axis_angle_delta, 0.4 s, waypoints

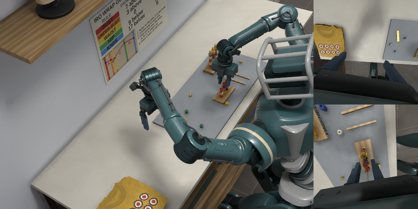R 417 -124 898, 1 0 -100, -99 -15 -1, 31. L 390 342 1087, 0 0 -100, 0 -100 0, 110. Base. Camera -439 1055 2289, 52 -46 -72, -73 -68 -10

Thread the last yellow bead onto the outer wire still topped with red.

right position: 0.0 0.0 2.6; rotation: -0.06 0.08 -1.00 0.2
left position: 0.0 0.0 0.0
base: 0.0 0.0 0.0
